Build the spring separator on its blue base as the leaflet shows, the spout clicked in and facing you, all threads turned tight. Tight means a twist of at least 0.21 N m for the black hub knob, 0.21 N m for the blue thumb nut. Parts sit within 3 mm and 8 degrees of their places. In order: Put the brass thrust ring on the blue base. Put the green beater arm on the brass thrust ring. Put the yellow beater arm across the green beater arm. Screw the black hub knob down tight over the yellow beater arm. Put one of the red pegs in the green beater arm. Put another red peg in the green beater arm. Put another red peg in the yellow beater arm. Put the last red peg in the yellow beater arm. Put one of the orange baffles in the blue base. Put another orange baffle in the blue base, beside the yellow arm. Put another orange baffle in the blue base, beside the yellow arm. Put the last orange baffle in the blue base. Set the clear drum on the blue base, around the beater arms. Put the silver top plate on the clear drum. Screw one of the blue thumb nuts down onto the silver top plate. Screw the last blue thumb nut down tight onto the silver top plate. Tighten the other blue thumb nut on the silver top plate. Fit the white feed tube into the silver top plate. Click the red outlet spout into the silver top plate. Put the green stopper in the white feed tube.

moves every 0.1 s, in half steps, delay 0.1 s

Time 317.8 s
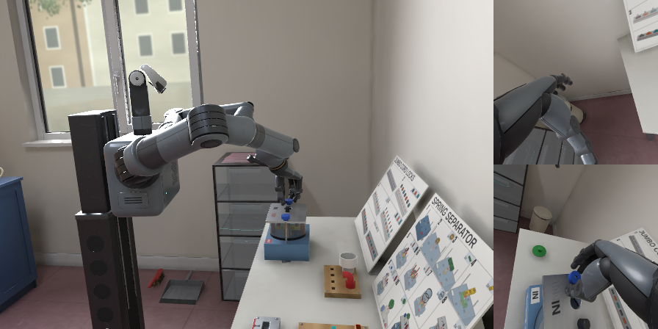C512 R530604581501600501572499569034t516522624i526571625m506572625r487540566e474528489 L518589670501600500407501464096t517532609i531374610m506373611r480374607e416543703

R501500499500506500500t500505500i499495500m500494500
R500500500500506500500t500505500i499495500m500494500
R499500501500506500500t500499500i499495500m500494500
R499500501500510500500i499494500m500499500
R499502501497534500500t501505498i500498499m500497498
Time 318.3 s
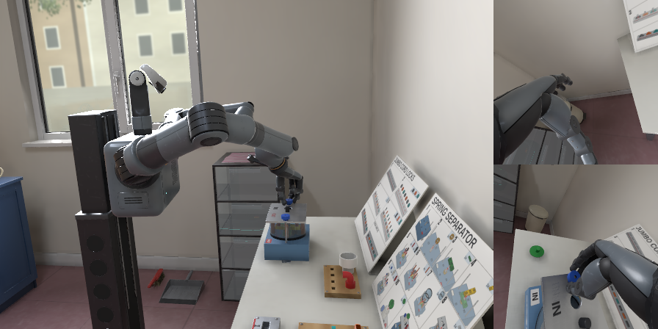C512 R530604581501600502576498565022t516525624i525564625m506564626r487540566e474527490 L519589670501600500407501464096t517532609i531374610m506373611r480374607e416543703

R497502500497560500500t501512497i500496498m500495497r500500498
R499500499499576499500t502517496i500494498m500492497r500500497
R500500500499590499500i499492498m500491497
R501500499499602499500r500500497e509466600
R503500500499606499500m500490496r500500497
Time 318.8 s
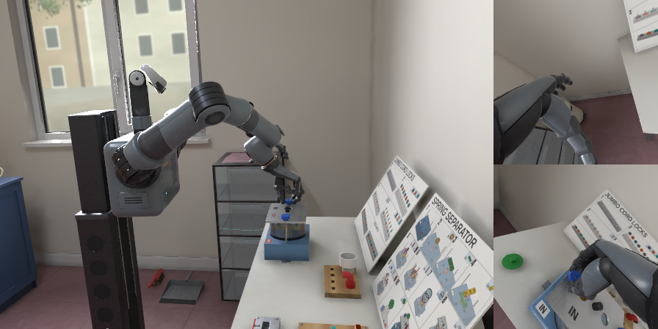C512 R530605581500600501600500505019t517529623i525563625m506565625r487540564e475516505 L518589670501600500407501464096t517532609i531374610m506373611r480374607e416543703

R501500499497606497500t501514496
R501500499497604497500r500500497
R501500499499604499500
R501500499500604500500e515538576
R500500497499604501500i500494498r500501498
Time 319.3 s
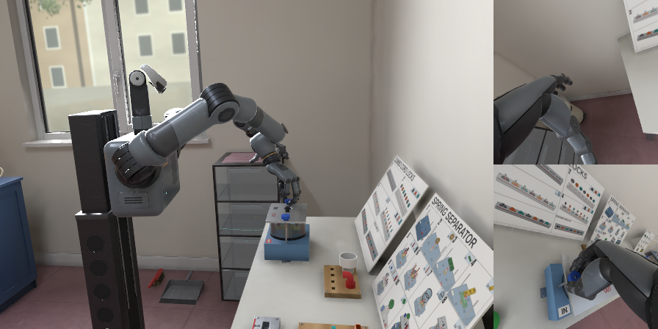C512 R531605581501600500558499419019t516528623i525562625m506564625r487540559e479517529 L519589670501600500407501464096t517532609i531374610m506373611r480374607e416543703

R499500499497602500500
R499500499499602499500
R499500499499602499500m500491497r500501499
R499500499500602500500
R499500499500604500500
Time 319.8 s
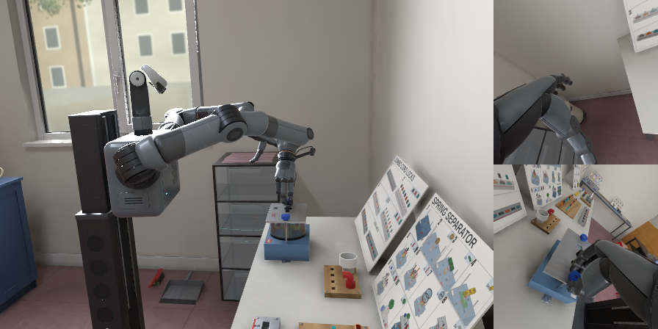C512 R531605581500600498464499407019t517529623i525563625m506564625r487542557e484533543 L519589670501600500407501464096t517532609i531374610m506373611r480374607e416543703

R499500499499604499500e513556501
R499500499499602499500
R499500499500602500500e512528464 L497500500
R499500499500604500500
R499502499499604499500
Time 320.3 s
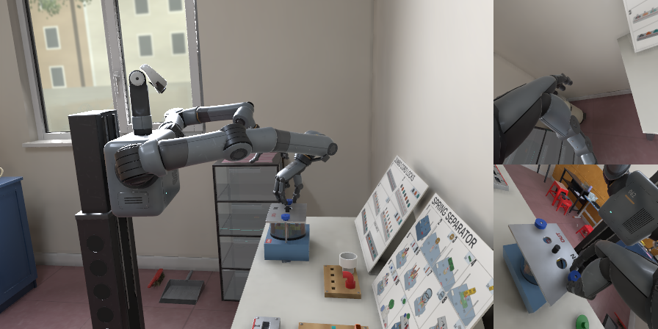C512 R531605580499600499402498478019t517529623i525563625m506564625r487542557e488547540 L519589670501600500407501464096t517532609i531374610m506373611r480374607e416543703

R499500499500602497500
R497500500501604499500e498468393
R499500501500604500500
R499500501500604500500
R499500501501604499500
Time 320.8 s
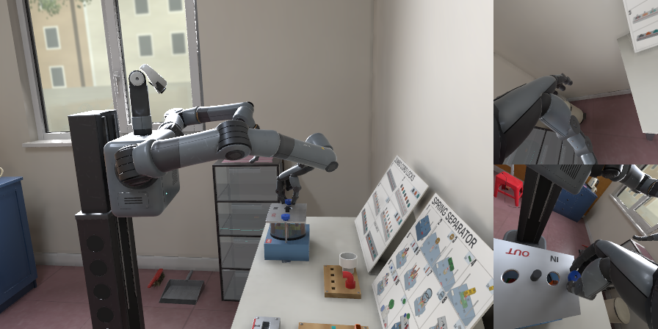C512 R530605580498600500428499569019t517528623i525563625m506564625r487542557e488541515 L518589670501600500407501464096t517532609i531374610m506373611r480374607e416543703

R499500501501604499500e459452413
R499500501500604497500
R499500501499604499500
R499500501500604500500
R499500501501590499500
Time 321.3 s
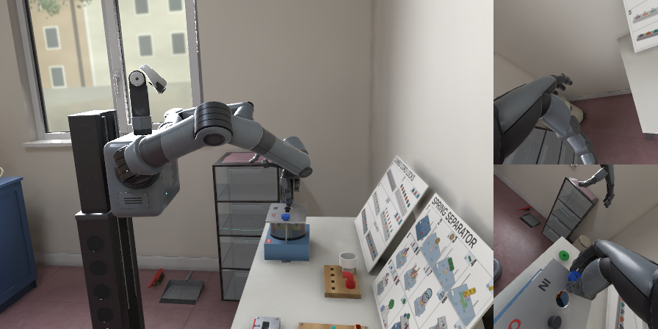C512 R530605581499600501519499598019t516528623i525563624m506564625r487542557e477527495 L518589670501600500407501464096t517532609i531374610m506373611r480374607e416543703

R500500500500550497500
R500500500499516499500
hold
hold
R500500500500496500500t501510498i500496499m500494498
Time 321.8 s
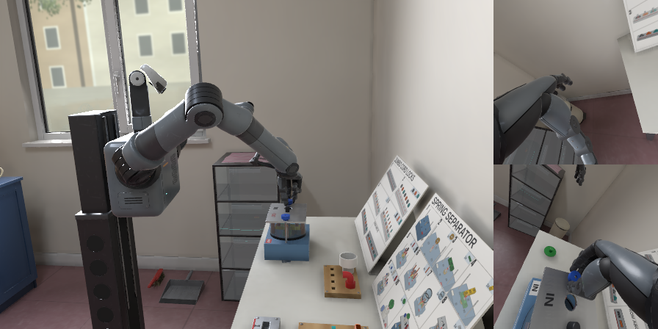C512 R530605581500600502550498587019t516528623i525562624m506564625r487542557e472516498 L519589670501600500407501464096t517532609i531374610m506373611r480374607e416543703

R500500500500494500500t500502500i500499500m500498500
R500500500500494500500t500499500i500501500m500501500
R499500499500494500500t500499500i500501500m500502500
R499500499500494500500t500499500i500502500m500502500
Rt500498500i500503500m500503500
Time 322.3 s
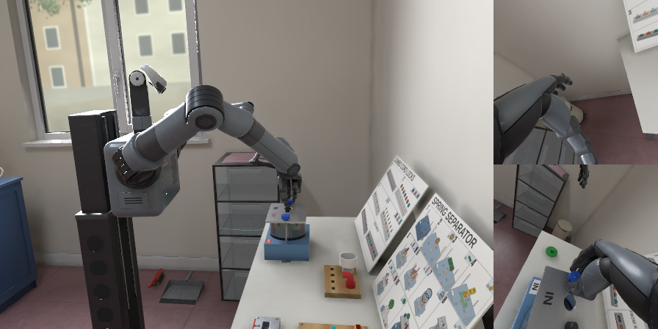C512 R530605581500600502545498589023t516526624i525564625m506566625r487542557e472517497 L518589670501600500407501464096t517532609i531374610m506373611r480374607e416543703

R501500499500496500500t500494500i501507500m500506500r500499502
R500500500500488500500t500495500m500505499r500499505
R500500500500452500500t500498500r500498506
R501500499500416500500r500499506
R504502496501400501500r500500505
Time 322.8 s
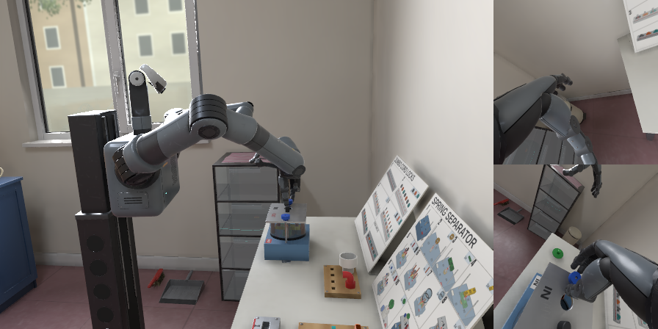C512 R530605581500600501521499598034t516522624i526571625m506572625r487540562e475523494 L518589670501600500407501464096t517532609i531374610m506373611r480374607e416543703

R503502497501396501500r500500503
R500500500501394501500e543548573
R500498503500394503500
R501500501499396501500
R501502501500396500500
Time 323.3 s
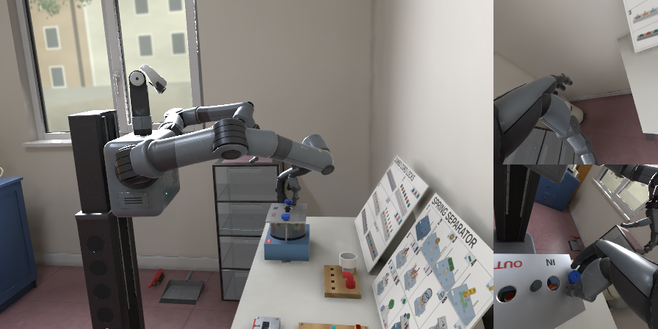C512 R531605580499600501430498571033t516522624i526571625m506572625r487540566e486539508 L518589670501600500407501464096t517532609i531374610m506373611r480374607e416543703

R501500501500396500500
R500500500499396501500
R499500501497396500500
R499500504499396499500t501499500
R500500503499394499500e484476565
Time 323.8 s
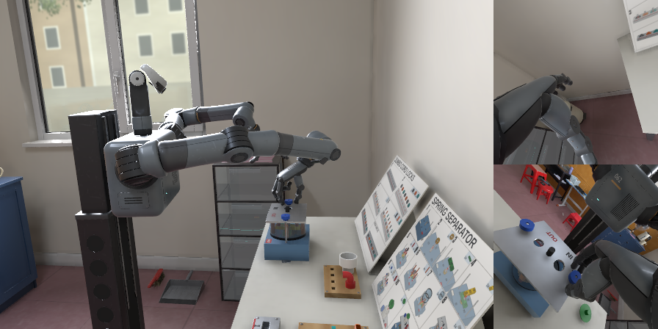C512 R531605580499600500402499482033t517522624i526571625m506572625r487540566e489548535 L518589670501600500407501464096t517532609i531374610m506373611r480374607e416543703

R501498501499394499500
R499498501497396500500
R499498501497396500500t499500500
R500498500500396500500e477424498
R500498500500396500500
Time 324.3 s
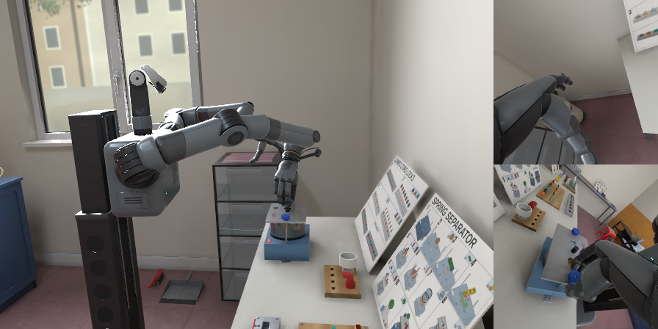C512 R531605581500600499461499408034t517522624i526571625m506572625r487540566e484536545 L518589670501600500407501464096t517532609i531374610m506373611r480374607e416543703

R500498500500396500500
R499498501500396500500
R499498501500398500500
R497498500500398500500
R497498500501398501500e479456432
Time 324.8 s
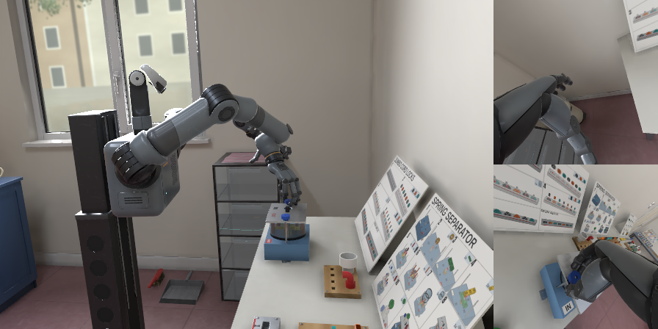C512 R531605581501600499556498417034t517522624i526571625m506572625r487540566e478518536 L518589670501600500407501464096t517532609i531374610m506373611r480374607e416543703

R497500500501398501500
R497500500501398501500
R499500499501398501500
R500500497501400501500e490510404
R499502496501404501500
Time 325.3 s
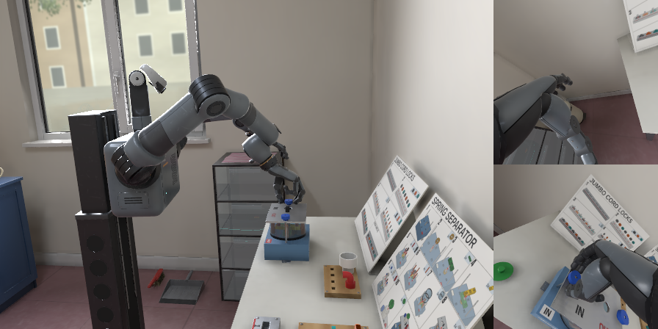C512 R530605582501600500600499501034t517522624i526571625m506572625r487540566e474511514 L518589670501600500407501464096t517532609i531374610m506373611r480374607e416543703

R497502497503412503500
R501502499503422503500
R506500497501434501500e512584425
R504500496501462501500
R503502497503488503500
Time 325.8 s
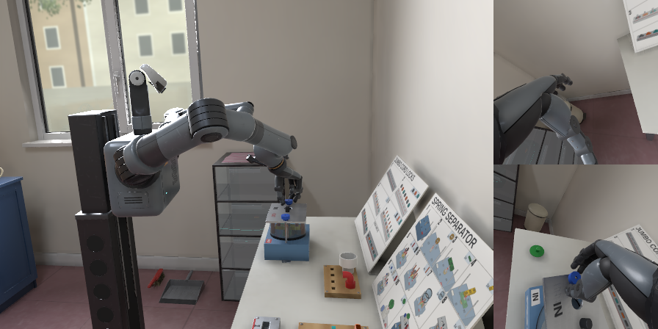C512 R530604581501600500574499568034t517522624i526571625m506572625r487540566e474525492 L519589670501600500407501464096t517532609i531374610m506373611r480374607e416543703

R500502500
hold
hold
R501500499
hold
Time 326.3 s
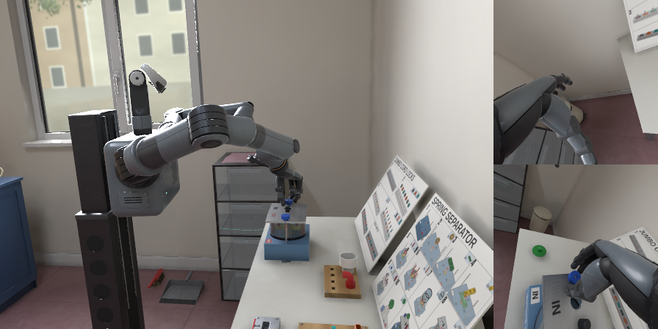C512 R530605581501600501572499569034t517522624i526571625m506572625r487540566e475528489 L518589670501600500407501464096t517532609i531374610m506373611r480374607e416543703

Ri500499500
R499500501500502500500t500505500i500495500m500495500
R500500500500504500500
R500500500500504500500t500505500i499495500m500495500
R499500499500504500500t500504500i499495500m500495500
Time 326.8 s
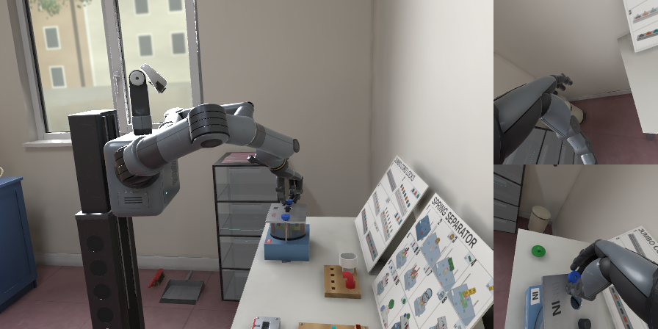C512 R530605581500600502574499568026t517526624i525567625m506568625r487540566e475528490 L518589670501600500407501464096t517532609i531374610m506373611r480374607e416543703

R499500499500506500500t500499500i499495500m500495500
R500500500499506499500i500499500m500495500
R500500500499506499500t501509498i500495498m500497498
R499500499500506500500t503523493i499490496m500492496r500500498
R499500499500522500500t504531489i499485495m500488494r500500497
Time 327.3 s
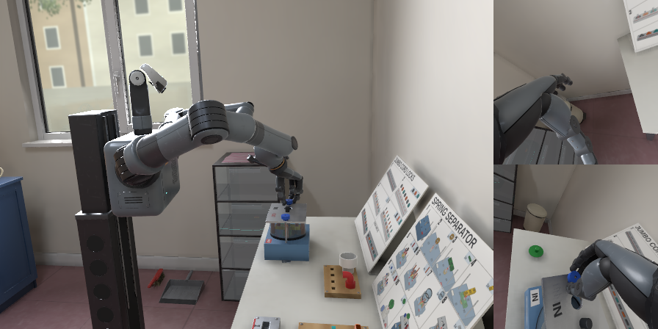C512 R530605581501600501577499564021t516527623i525564625m506564624r487540566e474526491 L518589670501600500407501464096t517532609i531374610m506373611r480374607e416543703

R500500500500550500500t503524492i499488496m500490496
R501498501500568500500i499487496r500500497
R501498501499584499500t503524492i499486496m500489496r500500497
R501500501499598499500t504527490i499484495m500487495e506462598
R503500500499606499500t505531488i499482494m500486494r500500497
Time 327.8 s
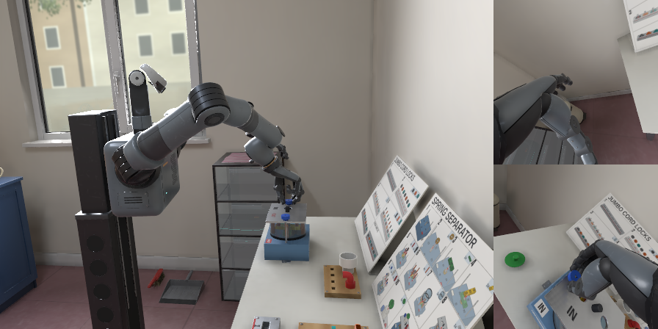C512 R530605581501600501599499511019t516529623i525564625m506564624r487540561e474516503 L518589670501600500407501464096t517532609i531374610m506373611r480374607e416543703

R503498500499606499500t505532486m500486493
R503500500499606499500r500501497
R501500499499606499500e517524589
R501498499499606501500
R501500499499606501500r500501499
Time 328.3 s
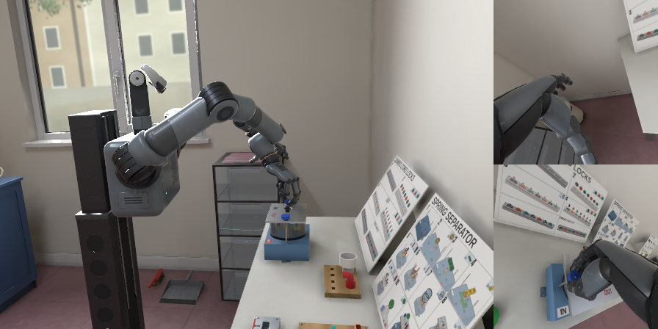C512 R531605581502600499563498422018t516529623i525564625m506563624r487541558e478516529 L518589670501600500407501464096t517532609i531374610m506373611r480374607e416543703

R503500497500606500500
R501500496500606500500
R500500497500606500500
R500500497500606500500
R500500497500606500500
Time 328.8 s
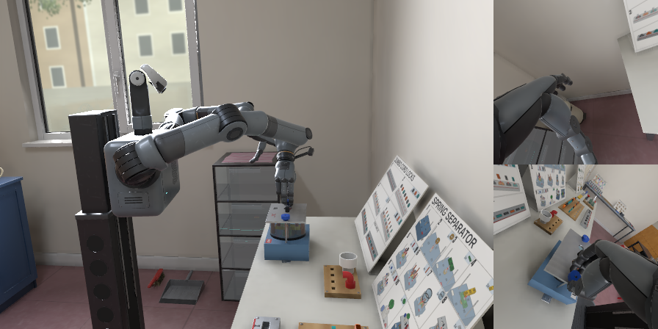C512 R531605581500600498468498405018t516529623i525564625m506563624r487542557e484532542 L519589670501600500407501464096t517532609i531374610m506373611r480374607e416543703

R500500497500606500500e511560505
R500500497501574499500
R499500499503532500500
hold
R499498499501500501500
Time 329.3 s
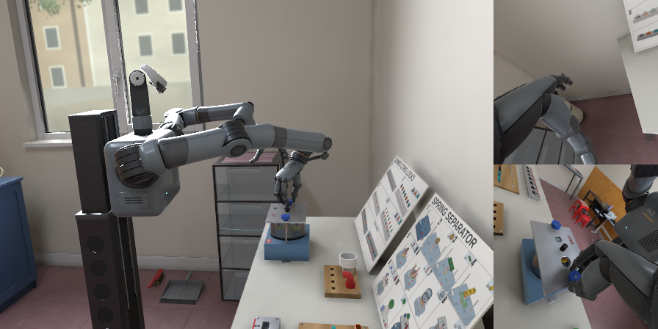C512 R531605580499600498418499443018t514529623i525564625m506564624r487542557e486545544 L519589670501600500407501464096t517532609i531374610m506373611r480374607e416543703

hold
Rt508532487r500501499
hold
R499500499501532499500
R499500499501576499500e511512472
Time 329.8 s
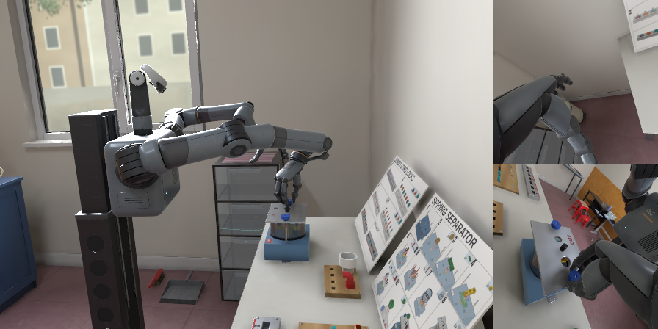C512 R531605580499600498416498445018t516529623i525564625m506563624r486543556e487545544 L519589670501600500407501464096t517532609i531374610m506373611r480374607e416543703

R500498497500570500500
R499498499500532500500
hold
hold
R499498499501500501500
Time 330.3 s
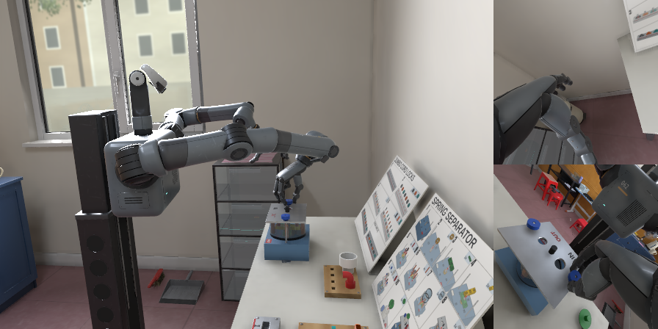C512 R531605580499600499402499481018t515529623i525564625m506563624r486543556e488546539 L519589670501600500407501464096t517532609i531374610m506373611r480374607e416543703

hold
R500498500500502500500
R499500499500532500500
R499500499501574499500t508532487i498481493
R499498499500570500500
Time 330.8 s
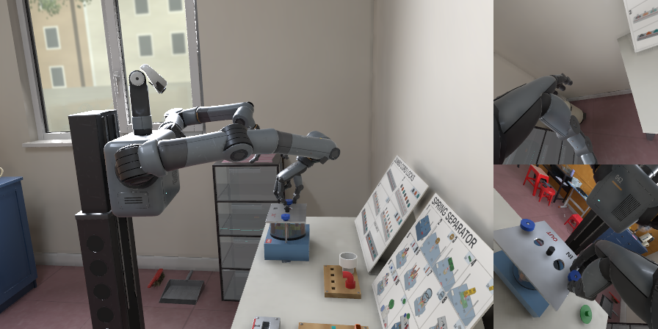C512 R531605580499600499400499498018t515529623i525564625m506563624r486543556e488547537 L518589670501600500407501464096t517532609i531374610m506373611r480374607e416543703

R499498499500534500500
hold
hold
Rt511532487i499482493
hold
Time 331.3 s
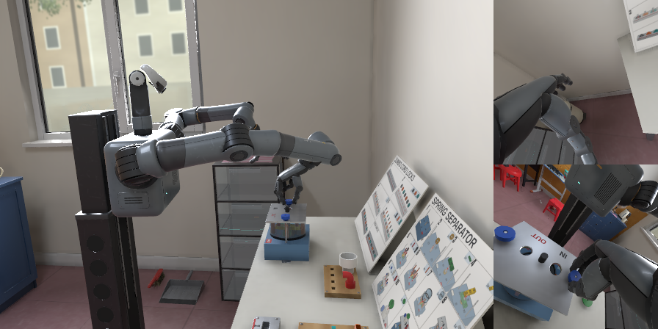C512 R531605580499600499402499521018t514529623i525563625m506564624r486543556e489545528 L519589670501600500407501464096t517532609i531374610m506373611r480374607e416543703

hold
R500500500500530500500
R499500499500570500500
R499498499500564500500
R499498499501530501500
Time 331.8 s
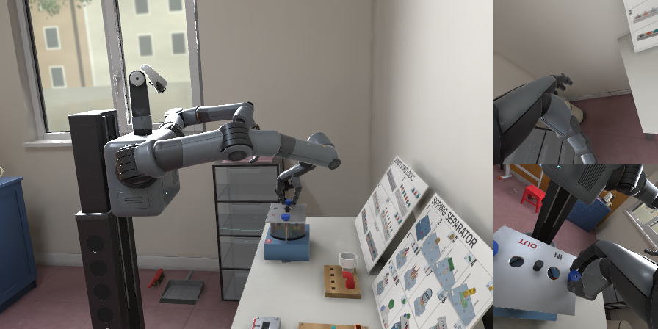C512 R531605580499600500413499549018t515529623i525563625m506564624r486543556e489543521 L518589670501600500407501464096t517532609i531374610m506373611r480374607e416543703

hold
hold
hold
Rt503530487m500485493
R501498501501502499500
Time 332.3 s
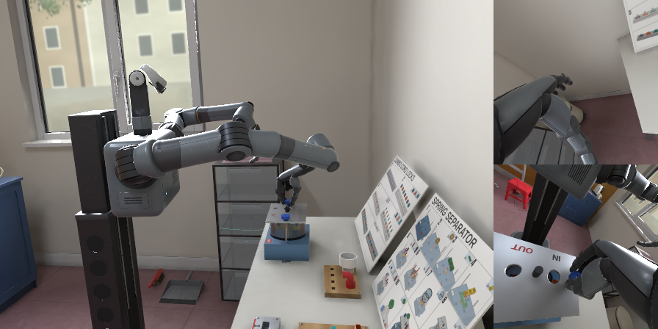C512 R530605580498600500417498555016t520531623i525562624m506564624r486543556e488542517 L518589670501600500407501464096t517532609i531374610m506373611r480374607e416543703

R503498503500522497500
R501498504499548499500t502530487
R503498503500544500500
R503498503501522499500
Ri499486494m500482492
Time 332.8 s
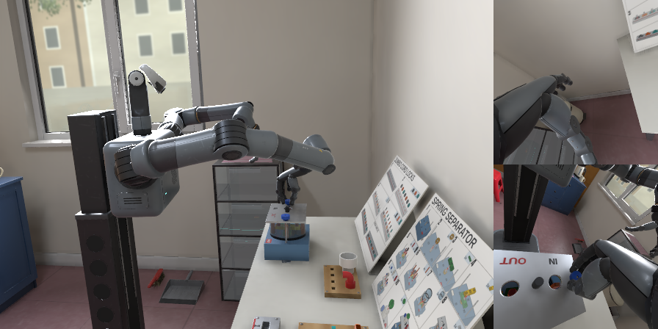C512 R530605579498600500433499574016t516531623i525560624m506566624r486543556e487540510 L518589669501600500407501464096t517532609i531374610m506373611r480374607e416543703

hold
hold
R506498506500498500500t506527490i499488495m500483493
R506498506500496500500t503513496i500494498m500492497
R506498506500496500500t500499500i500501500m500500501
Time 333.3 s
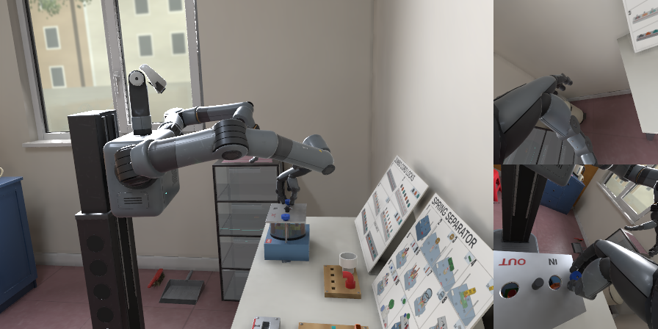C512 R530605579498600500433499574016t516530623i525560624m506566624r486543556e486540509 L518589669501600500407501464096t517532609i531374610m506373611r480374607e416543703

R506498506501496499500m500501500
R504498504501496499500t500499500i500501500m500502500
R503500503500496500500t499499499i500501499m500502499
R501500504500494500500t499497500i500503500m500504500
R500500503500488500500t500493500i501507500m500505500r500498504
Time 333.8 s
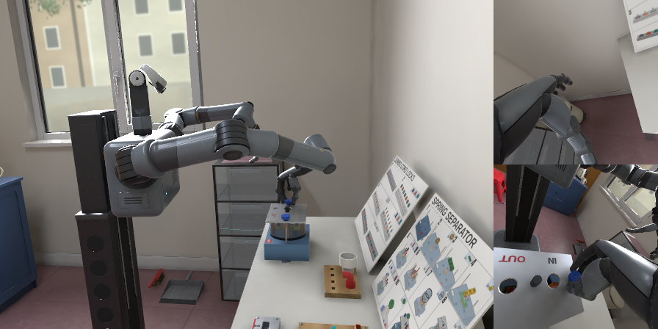C512 R530605580498600501430498571023t516527623i525564624m506569624r486543556e487540511 L518589670501600500407501464096t517532609i531374610m506373611r480374607e416543703

R501500501500456500500t501493500i501508500m500503500r500497506
R501500499500422500500t501496500i500505500m500501500r500498508
R501502501500406500500t501500500m500499500
R500500503500404500500t500501501i500500501r500500504
R499500501500404500500r500500503
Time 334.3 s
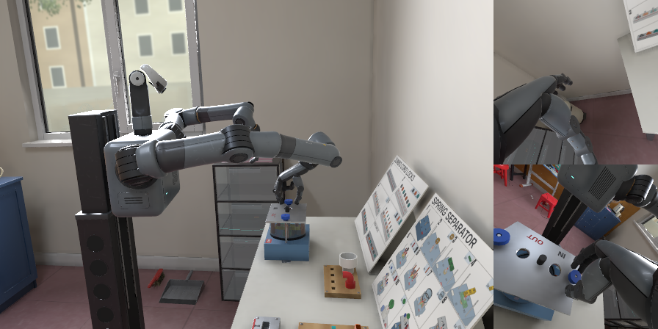C512 R531605580499600501402499521034t517521623i526572624m506572624r487540564e489545525 L519589670501600500407501464096t517532609i531374610m506373611r480374607e416543703

R500498500499404499500
R500498500497404500500e483484564
R500500500497410500500
R500500500499442501500
hold
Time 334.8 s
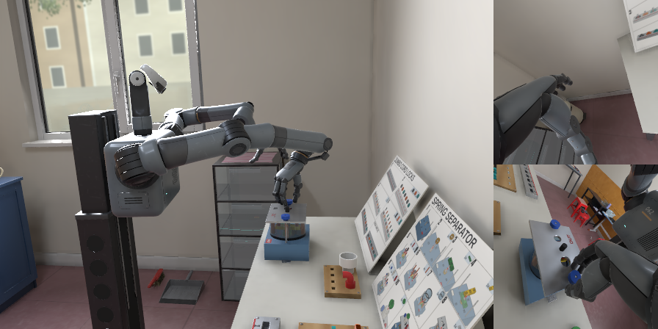C512 R531605581499600499420499440033t517522624i526572625m506571624r487540567e486544543 L518589670501600500407501464096t517532609i531374610m506373611r480374607e416543703

hold
hold
hold
hold
R499500501499502499500t500506500i499494500m500495500
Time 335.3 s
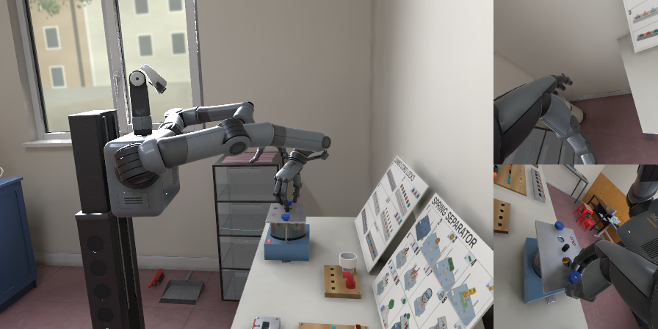C512 R531605580499600499422498438033t517522624i526572625m506571624r487540567e486543544 L518589670501600500407501464096t517532609i531374610m506373611r480374607e416543703

R500500500500504500500
R500500500500506500500t500506500i499494500m500495500
R500500500500506500500t500505500i499494500m500495500
R500500500500504500500t500499500i499494500m500495500
R499500499500504500500t501507498i500496499m500497499
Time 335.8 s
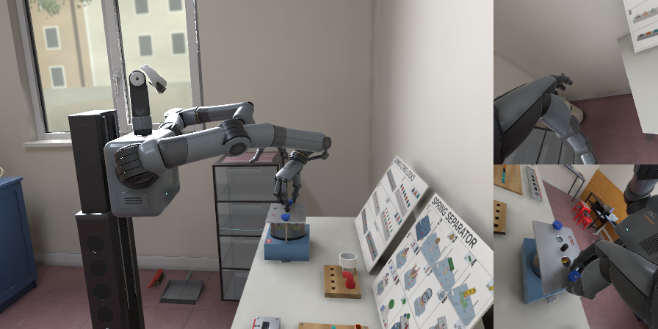C512 R531605580499600499419498441022t516527624i525565625m506566625r487540567e486544544 L518589670501600500407501464096t517532609i531374610m506373611r480374607e416543703

R500500500500506500500t502520493i499491496m500492496r500500497
R501500501500510500500t504533487i499486494m500487493
R500500500500532500500t505534486i499484494m500485493r500500497
R497498500500552500500t505533486i499483494r500500497
R497498500500540500500t507533486r500500497
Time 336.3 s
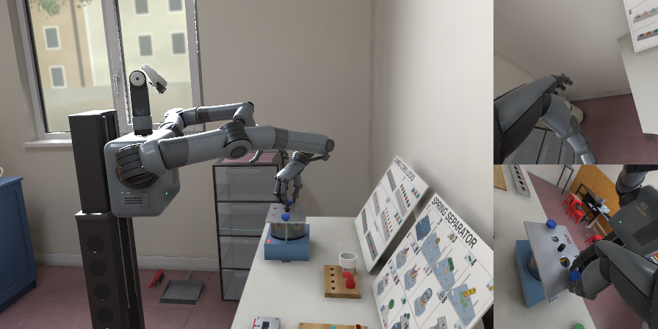C512 R531605580499600498410498456018t514530623i525563624m506565624r487540564e487546543 L519589670501600500407501464096t517532609i531374610m506373611r480374607e416543703

Rm500484493r500500497
Rt512533486r500500497
hold
Rr500501497
hold
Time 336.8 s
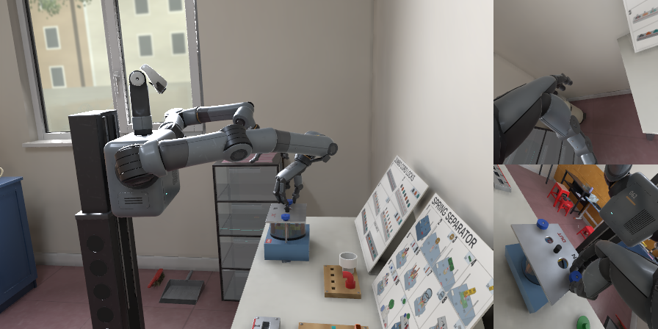C512 R531605580499600498406498467017t512530623i525562624m506565624r487540559e488547541 L519589670501600500407501464096t517532609i531374610m506373611r480374607e416543703

R497498503501506499500t513534486
R497498503501526499500r500501499
R497498503500542500500
R497498503500532500500
hold
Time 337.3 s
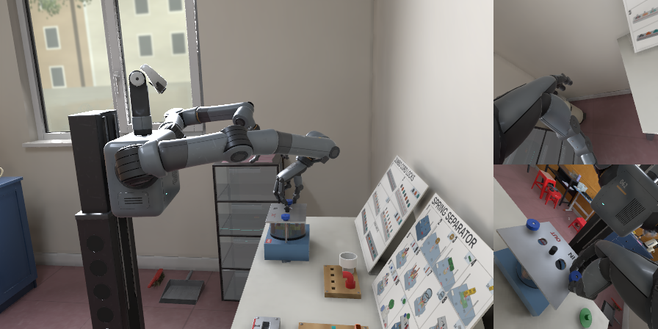C512 R531605580499600499401499486018t513529623i525562624m506565624r487542557e488547538 L519589670501600500407501464096t517532609i531374610m506373611r480374607e416543703

hold
Rt510526491i499488496m500488495r500501500
Rt504509498i500496499m500496499r500501500
Rt500499500i500501500m500501500r500499500
Rt500499500m500501500r500499500
Rt500499500i500501500m500502500
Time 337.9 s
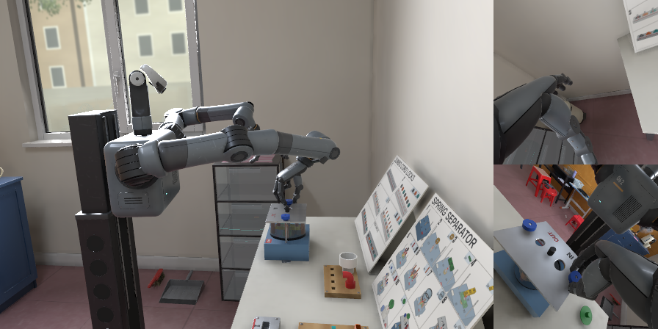C512 R531605580499600499401499488021t512527623i525564625m506566624r487542557e488547537 L518589670501600500407501464096t517532609i531374610m506373611r480374607e416543703

Rt500499500i500501500m500503500
Rt501494500i500505500m500506500r500500502
Rt503493500i501508499m500506500r500499505
Rt503495500m500503500r500499505
Rt503499500i500503500r500499506
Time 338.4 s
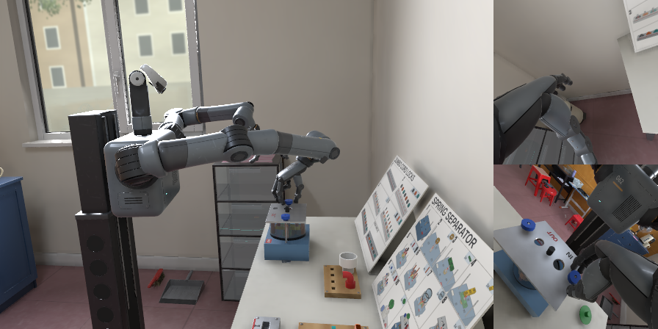C512 R531605580499600499401499488034t514521623i526571624m506572624r487541560e488547537 L518589670501600500407501464096t517532609i531374610m506373611r480374607e416543703

Rr500499505
hold
Rr500500502
hold
hold
R500480500t501503500i500499500m500499500
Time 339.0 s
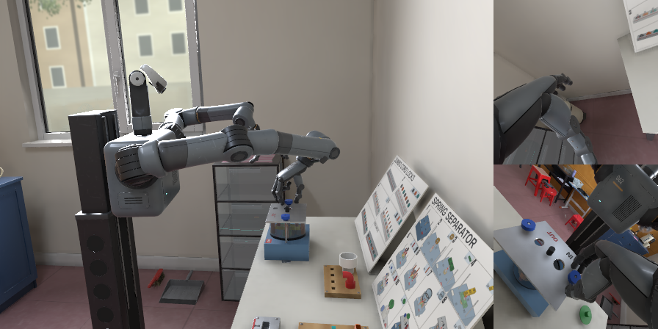C512 R531605580499600499401499488035t516521623i526572625m506572624r487540566e488547537 L518589670501600500407501464096t517532609i531374610m506373611r480374607e416543703

R500462500500496500500t501507499i500497499m500497499r500500498
R499458496500472500500t500501500i500499500m500499500r500500501e492466520
R496466493500442500500t500498500r500500501e484446540
R496472490500420500500m500501501e475434540
R496476485499408501500i500501500e472432526
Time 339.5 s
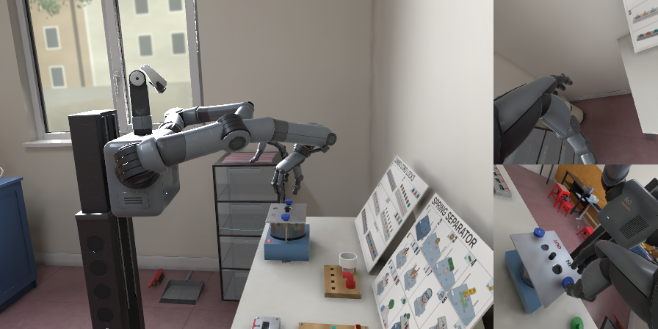C512 R531596579500600499409499459032t517523623i526571625m506571624r487540567e486540541 L519589670501600500407501464096t517532609i531374610m506373611r480374607e416543703

R497480480497404500500
R498484479499402499500
R497486477500400500500
R495488479500400500500
R495490482499402501500e461428460
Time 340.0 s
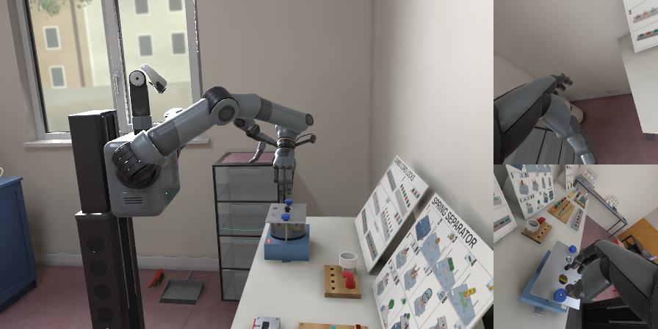C512 R530592574501600498478499403033t517522623i526572625m506571625r487540567e478519541 L518589670501600500407501464096t517532609i531374610m506373611r480374607e416543703

R495490482499402501500e461434451
R495492479500402500500e461442434
R495494479500402500500e462454421
R495494479500404503500e465468410
R497494477500404503500e467480399
